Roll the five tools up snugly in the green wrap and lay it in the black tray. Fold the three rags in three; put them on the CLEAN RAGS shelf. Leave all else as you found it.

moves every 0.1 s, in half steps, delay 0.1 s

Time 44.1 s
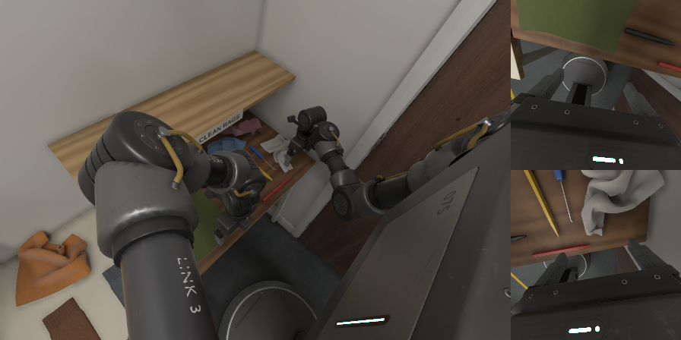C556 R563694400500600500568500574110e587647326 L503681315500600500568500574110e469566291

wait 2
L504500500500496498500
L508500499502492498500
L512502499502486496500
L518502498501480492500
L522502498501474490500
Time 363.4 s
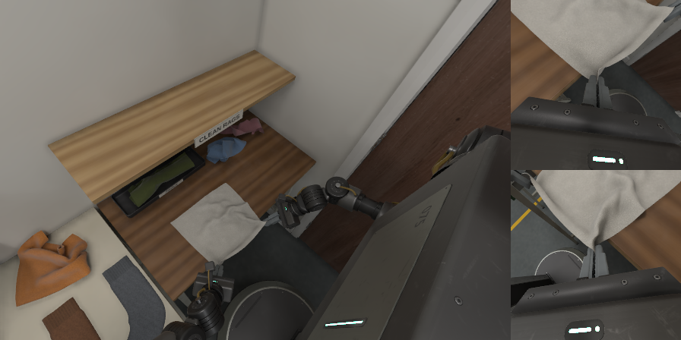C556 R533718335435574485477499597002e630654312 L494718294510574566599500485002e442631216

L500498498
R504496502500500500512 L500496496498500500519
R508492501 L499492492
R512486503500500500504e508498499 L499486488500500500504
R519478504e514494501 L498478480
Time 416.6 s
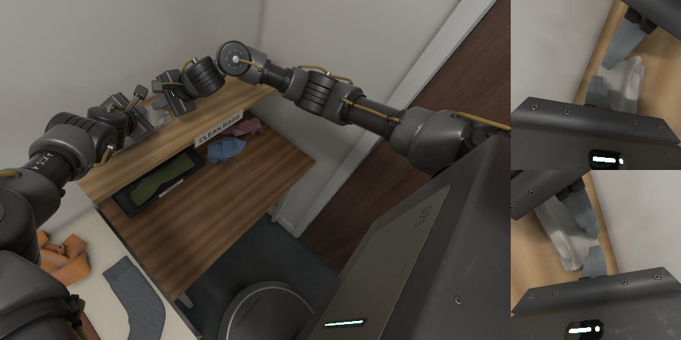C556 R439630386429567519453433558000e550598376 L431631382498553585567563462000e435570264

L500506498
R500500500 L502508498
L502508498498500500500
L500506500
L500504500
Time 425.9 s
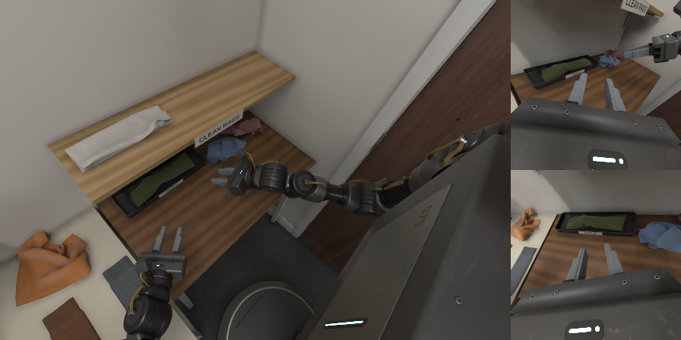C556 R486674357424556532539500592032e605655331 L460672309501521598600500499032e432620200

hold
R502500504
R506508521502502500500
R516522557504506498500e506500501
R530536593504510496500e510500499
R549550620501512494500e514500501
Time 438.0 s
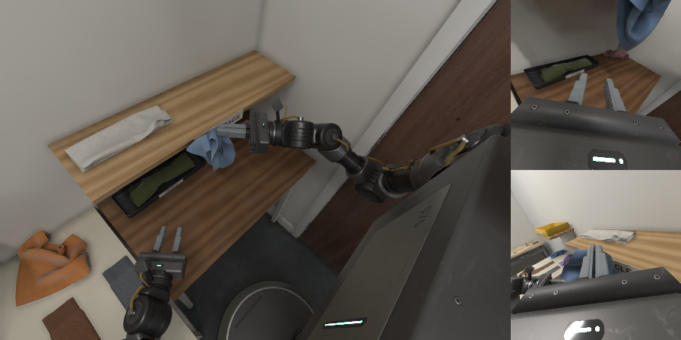C556 R487619358400500496496500600002e609649345 L460672309501521598600500499032e432620200

hold
hold
hold
hold
hold
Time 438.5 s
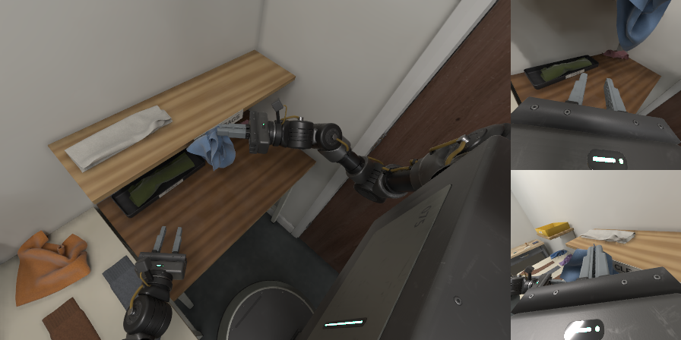C556 R487619358400500497497500600002e609649345 L460672309501521598600500499032e432620200

hold
L508490501500498500500
L516478502
L529462505502496500500e499498506
L537452506
L543448508502496500500
L541448506502496502500
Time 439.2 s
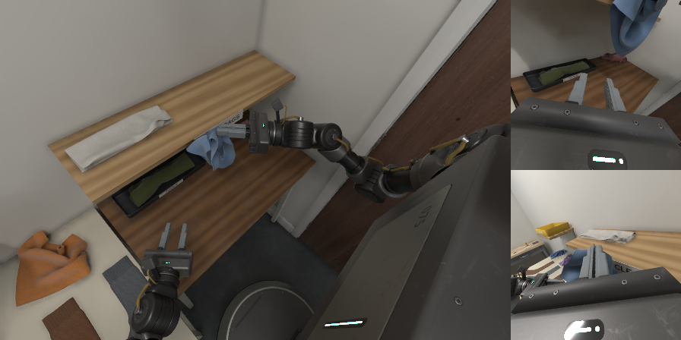C556 R487619358400500497497500600002e609649344 L466664310499520598600500501032e432620201

L541448506502496502500
L541448506502496500500
L541448508502494500500e512518519
L543448508502494500500e514522523
L543448508502496500500e519524524
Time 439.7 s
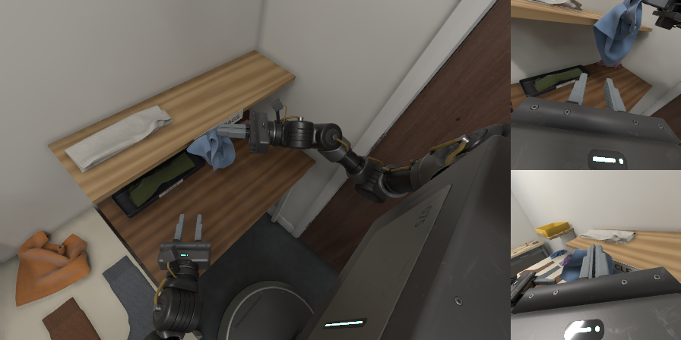C556 R487619357400500496496500600002e609649344 L475652312495519598600500505032e434622203

L541448508502496500500e525530526
L538448514504494500500e532536533
L533450523504494500500
L524454538504492502500
L515460549504492502500
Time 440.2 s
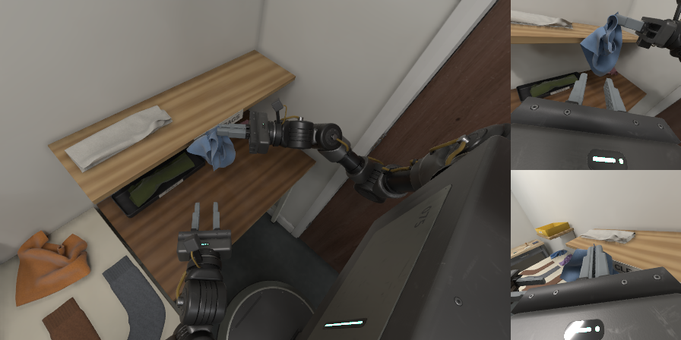C556 R487619357400500497497500600002e609649345 L485639315491517598600500509032e440630211

L507470552504492502500
L501478546504492500500
L498486534502494500500
L498490522502496500500
hold
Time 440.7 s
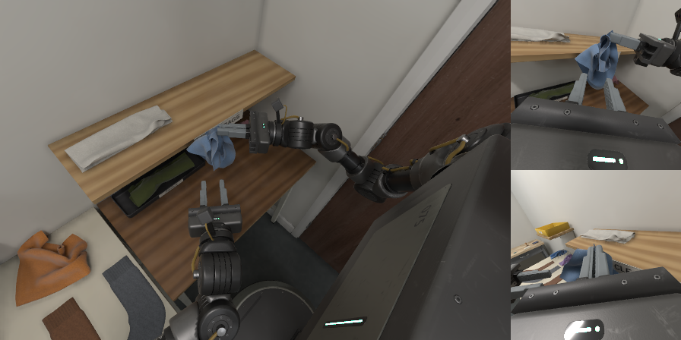C556 R487619358400500497497500600002e609649344 L487632326485514598599500516032e447634223

hold
L500500500
hold
hold
hold
L499500512
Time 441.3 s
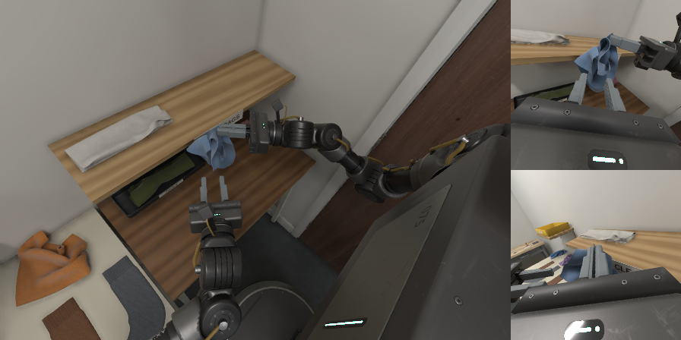C556 R487619358400500497497500600002e609649344 L486631328484514598599500516032e448635224

L498502524500500500497
L499504532e495486531
L500506534
L500504534498500500496
L499502530
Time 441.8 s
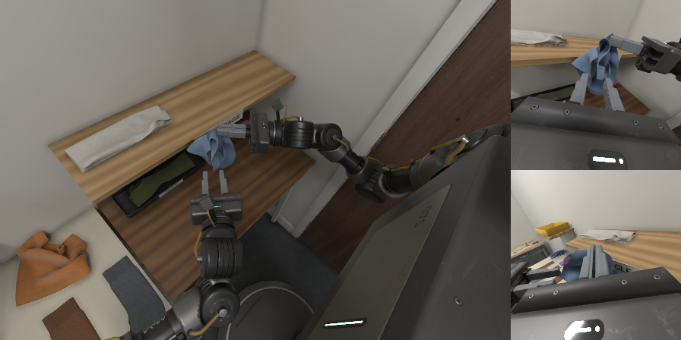C556 R487619358400500497497500600002e609649344 L486632333484513598599500516029e447632229

L500502518500500500500
hold
hold
hold
hold
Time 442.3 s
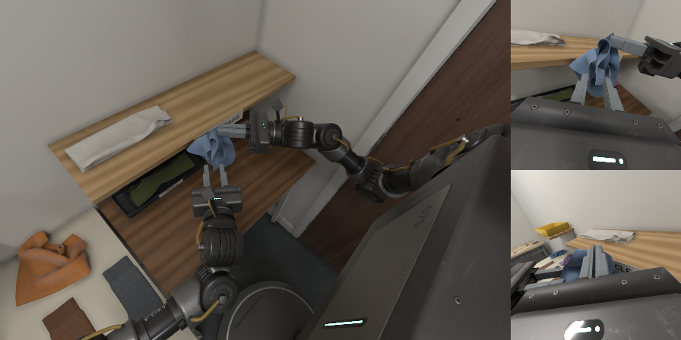C556 R487619358400500496496500600002e609649345 L486632338484514598599500516028e447631233

hold
hold
hold
hold
L500500500500500500472
hold
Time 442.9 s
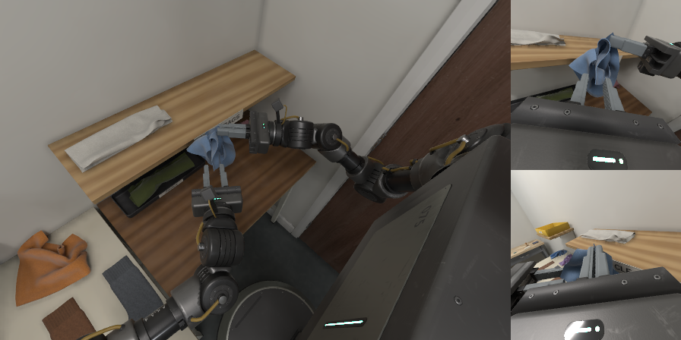C556 R487619358400500497497500600002e609649345 L486633338484514598599500516028e447631233

hold
hold
hold
hold
hold
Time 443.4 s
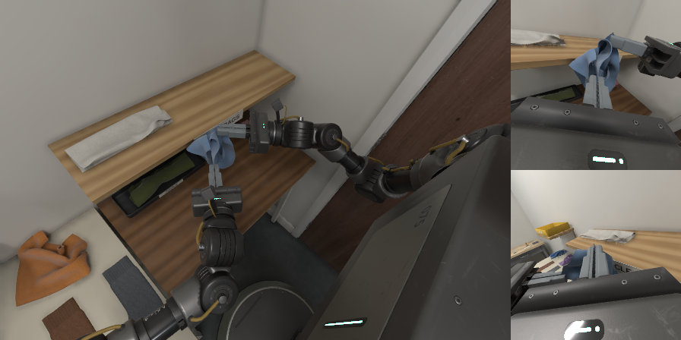C556 R487619358400500497497500600002e609649345 L486633338484514598599500516002e447631233

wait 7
L498498498
L495500494500502500500
L493500493
L491502491
L489500491500502500500
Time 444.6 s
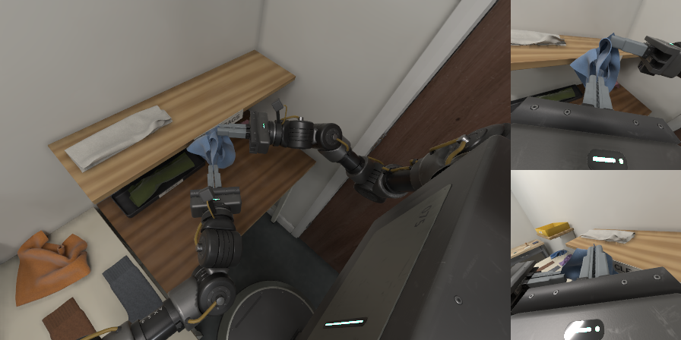C556 R487619358400500496496500600002e609649345 L486633337485514598599500516002e446630231

L489500493
L491502493500502500500
L491502493
L491500493502502500500
L491500493
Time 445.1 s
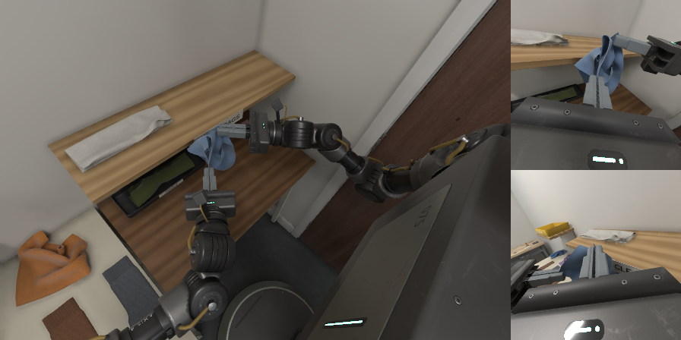C556 R487619358400500496496500600002e609649345 L483633335486514598599500514002e442628228

L491500491500502500500
L491500491500502500500
L489500491500504500500
L489502491
L491502491
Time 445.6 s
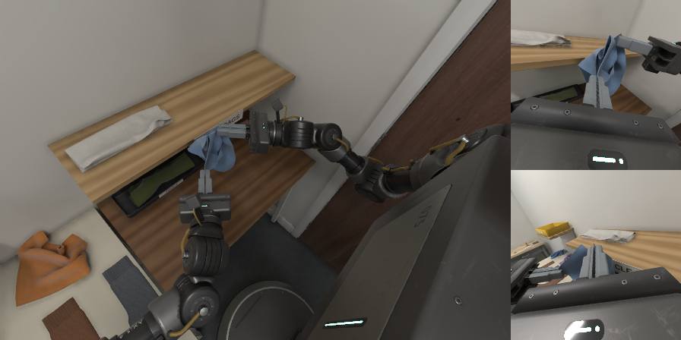C556 R487619357400500496496500600002e609649345 L481633333488513598599500513002e439626225

R500498502500500500500 L491502491500502500500e489488493
L491502491e487486491
L489502491500502500500
R500500500500500500500 L502500502500500500500
hold
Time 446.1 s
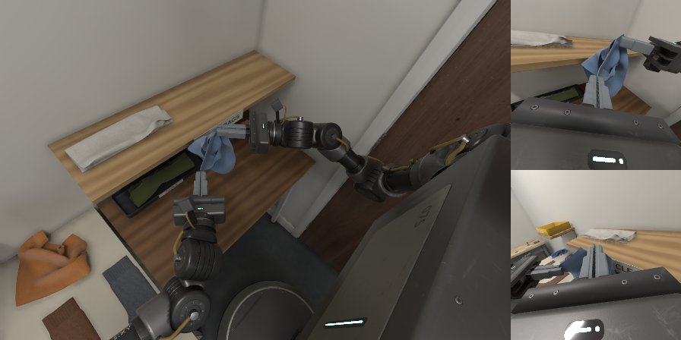C556 R486619357400500495495500600002e609648345 L478633332490513599599500511002e436623223

hold
hold
hold
hold
hold
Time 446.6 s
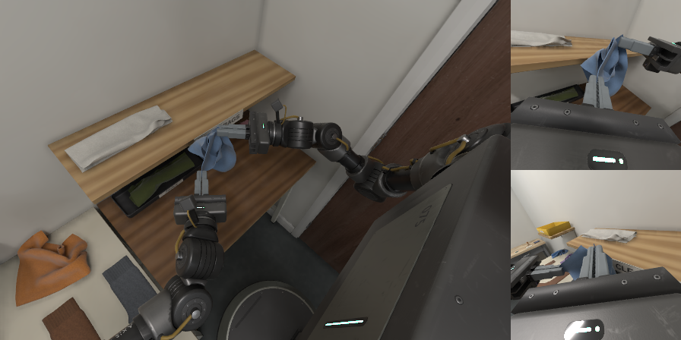C556 R486619357400500495495500600002e609648345 L479633332489513599599500511002e437624224

hold
hold
hold
hold
hold
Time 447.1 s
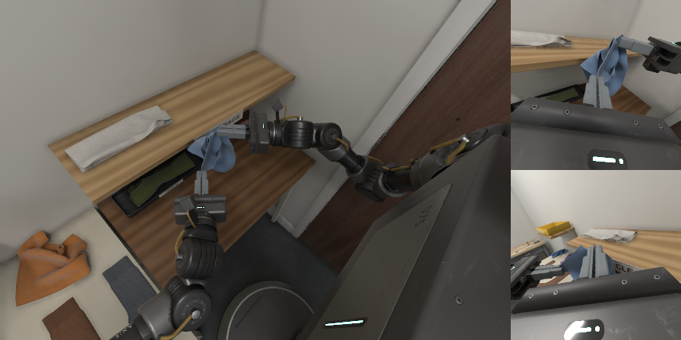C556 R486619357400500495495500600002e609648345 L479633332489513599599500511002e437624224

hold
hold
hold
hold
hold
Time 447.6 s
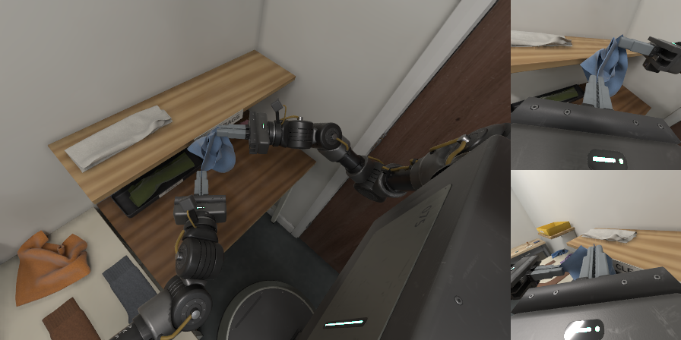C556 R486619357400500495495500600002e609648345 L479633332489513599599500511002e437624224

hold
hold
R500498502500502500510 L502502498
R502498502500502500507
hold
hold
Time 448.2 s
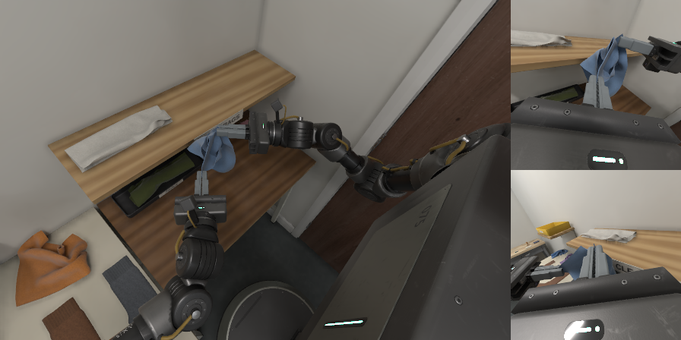C556 R486619357400500496496500600007e609648345 L479633332489513599599500511002e437624224

R502500500500500500519
R508500499
R518500500500500500524
R530500501
R538500502500500500503
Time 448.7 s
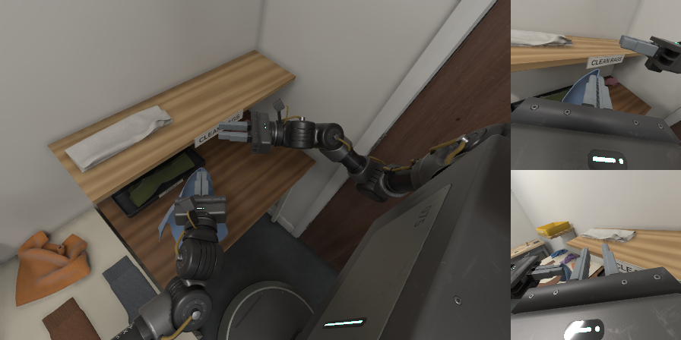C556 R488619357400501496496501600030e611648345 L479633332489513599599500511002e437624224

R538500502
R532498501
R524500500
R516500500
hold
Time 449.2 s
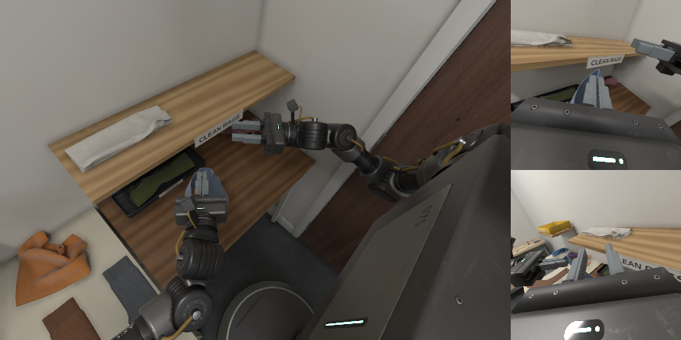C556 R497619357400501496496501600033e621646344 L479633332489513599599500511002e437624224

hold
hold
hold
hold
hold
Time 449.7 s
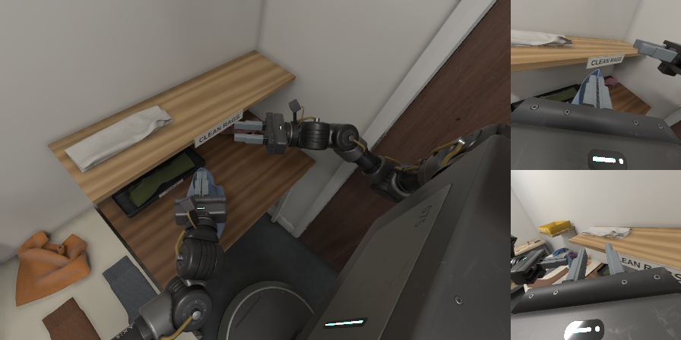C556 R498619358400501496496501600033e621646344 L479633332489513599599500511002e437624224

hold
hold
hold
hold
hold
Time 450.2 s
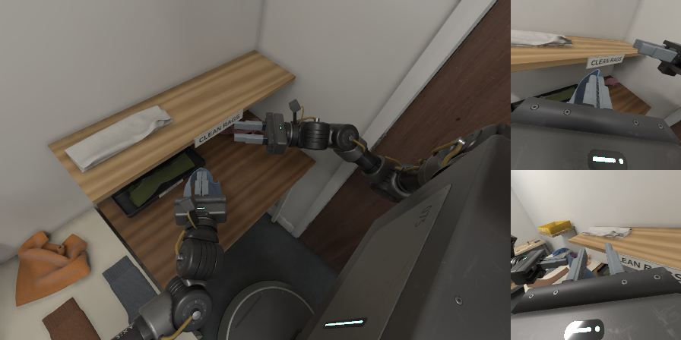C556 R498619358400501496496501600033e621646344 L479633332489513599599500511002e437624224

hold
hold
hold
hold
hold
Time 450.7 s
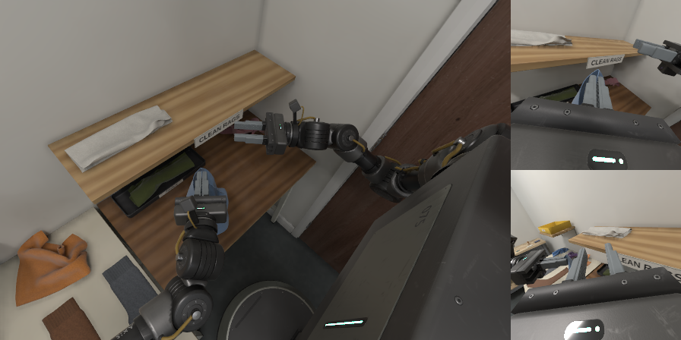C556 R498619358400501496496501600033e621646344 L479633332489513599599500511002e437624224

R504508500 L498498498499502506500
R506516499 L494494499495504515500
R508528499502500498500 L490490497492508523500
R510534499502500496500 L488488497491510527500
R512540499 L486488497489510529500
